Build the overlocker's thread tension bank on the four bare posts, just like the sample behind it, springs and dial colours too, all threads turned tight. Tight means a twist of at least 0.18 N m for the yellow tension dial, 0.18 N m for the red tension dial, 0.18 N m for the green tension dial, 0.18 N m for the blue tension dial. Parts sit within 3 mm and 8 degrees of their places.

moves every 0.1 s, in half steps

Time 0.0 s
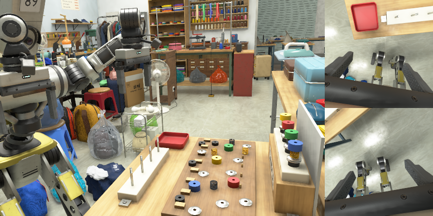C516 R419547398500600500441500419110e355503366 L475542463500600500441500420110e469499534

hold
B501500503
B502500509
B504500518
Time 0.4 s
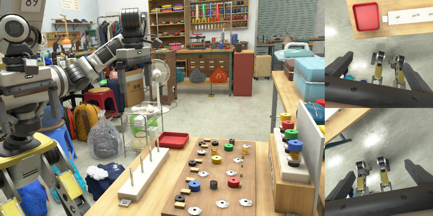C516 R421547399500600500442500418110e357503366 L476542464500600500442500419110e469499535

B506500528
R502500501 L502500501 B508500538
B510501546
R502500501 B511501553
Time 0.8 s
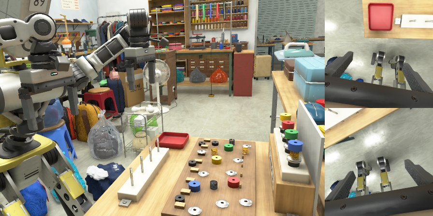C516 R432547403500600500451500413110e373503364 L480542474500600500451500413110e466499544

B513501560
L499500502 B514500566
B515501571
B516501575
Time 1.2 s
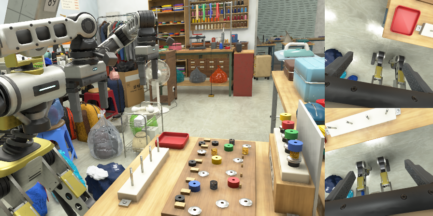C516 R452547415500600500469500405110e401503365 L484542494500600500469500405110e457499560

B517501578
R502500501 B517501580
B517502581
B517502581
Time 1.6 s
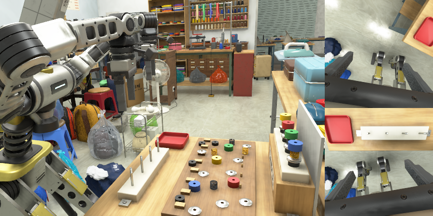C516 R472547435500600500492500400110e435503374 L485542519500600500492500400110e442499576

B517501579
L500500500 B517501576
B516501573
B515501568
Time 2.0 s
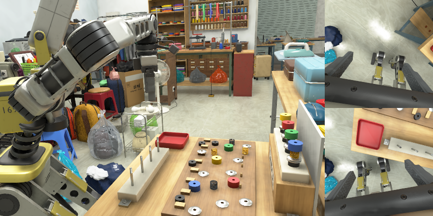C516 R487547457500600500516500401110e465503390 L479542542500600500516500401110e425499588

B513501562
B512500556
R498500499 B510500549
B508500541
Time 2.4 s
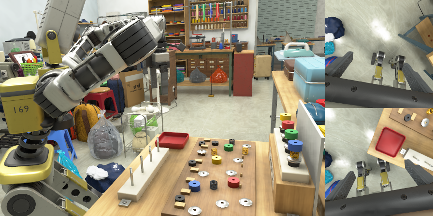C516 R494547476500600500533500406110e484503405 L472542559500600500533500405110e410499594

L501500498 B507501532
B505500522
R501500498 B503500513
R501500496 L500500497
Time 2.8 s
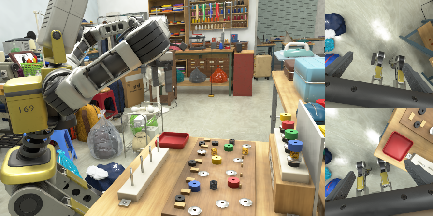C516 R496547484500600500540500408110e491503413 L468542565500600500540500408110e404499596

hold
hold
hold
hold
R515500489500502500500
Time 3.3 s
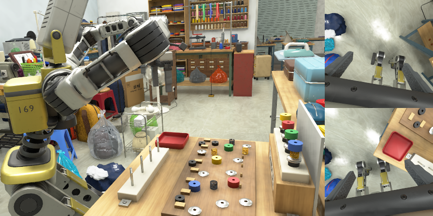C516 R496547484500600500540500408110e491503413 L468542565500600500539500408110e404499596

R533498476500506500460
R556498458500512500460
R575500445500516500460
R583500439500522500460
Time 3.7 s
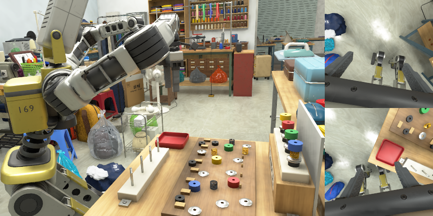C516 R507547476500600500532500405068e491507407 L468542565500600500539500408110e404499596

R584502438500526500463e493512471
R583508439498526499500
R582518441498528499500
R575540445500528500500
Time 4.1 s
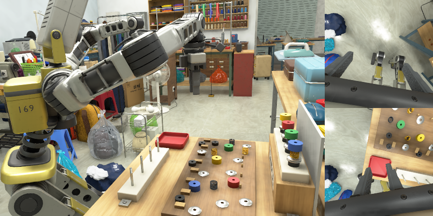C516 R525549462500600500513500401031e490511402 L468542565500600500539500408110e404499596

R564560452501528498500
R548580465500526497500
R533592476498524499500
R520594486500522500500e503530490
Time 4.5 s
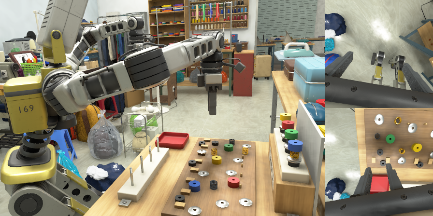C516 R536565454500600500493500400031e491518398 L468542565500600500539500408110e404499596

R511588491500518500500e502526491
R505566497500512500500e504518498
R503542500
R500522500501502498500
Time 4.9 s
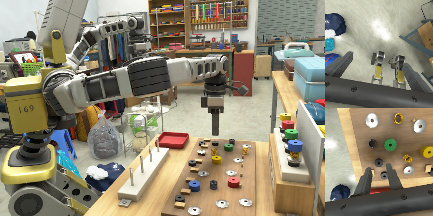C516 R538580453500600500483500401031e492522398 L468542565500600500539500408110e404499596

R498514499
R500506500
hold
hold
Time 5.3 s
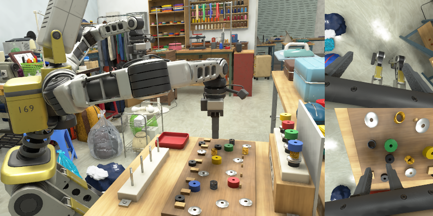C516 R538582453500600500483500401031e492523397 L468542565500600500539500408110e404499596

hold
R503478503
R513458506
R540448515
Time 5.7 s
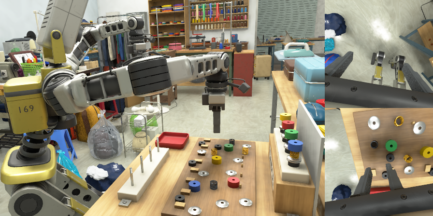C516 R540576454500600500483500401031e492522398 L468542565500600500539500408110e404499596

R563452525
R559470523
R541490516
R520500507498500499500
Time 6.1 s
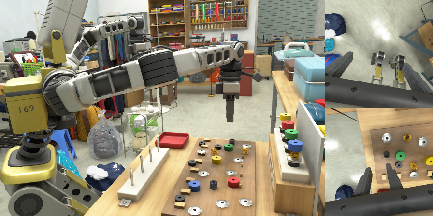C516 R551571458500600500483500401031e497520410 L468542565500600500539500408110e404499596

R507500504
hold
hold
R486508486500504500500
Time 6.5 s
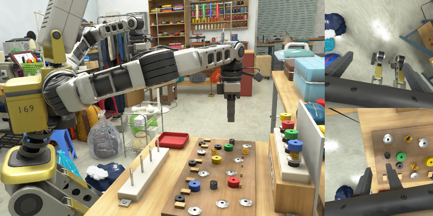C516 R551571458500600500483500401031e497520411 L468542565500600500539500408110e404499596

R471518470500508500500
R455530451500512500500
R446538446500516500500
R455538454500514500500
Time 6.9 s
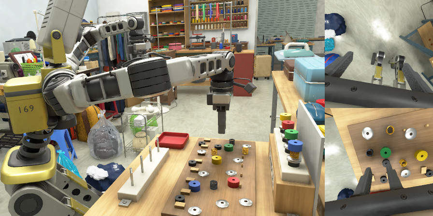C516 R541578448501600500473500404031e492522398 L468542565500600500539500408110e404499596

R472532471502510501500e482506466
R488522487e492504485
R495512496e498504496
hold
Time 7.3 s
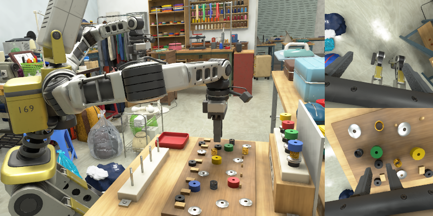C516 R539582445500600500470500405031e489524393 L468542565500600500539500408110e404499596

hold
hold
R502516501
R502530501
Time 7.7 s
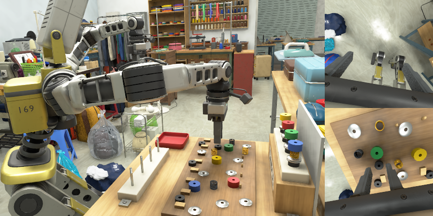C516 R539583445500600500470500405031e489524393 L468542565500600500539500408110e404499596

R500534500
R500526500
R500518500
R500510500
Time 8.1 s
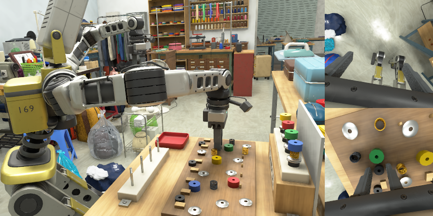C516 R539589446500600500470500405031e490526393 L468542565500600500539500408110e404499596

hold
hold
R500500500498500499468
hold
R500500500500500500500
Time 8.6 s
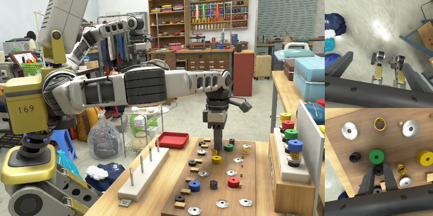C516 R539589446500600500470500405020e490527393 L468542565500600500539500408110e404499596

hold
R500496500
R500482500
R497462500
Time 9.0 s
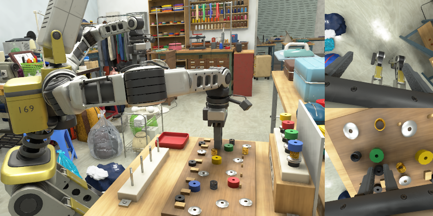C516 R539587446500600500470500405020e490526393 L468542565500600500539500408110e404499596

R484436497
R467418496
R440430491
R418452486e462492455
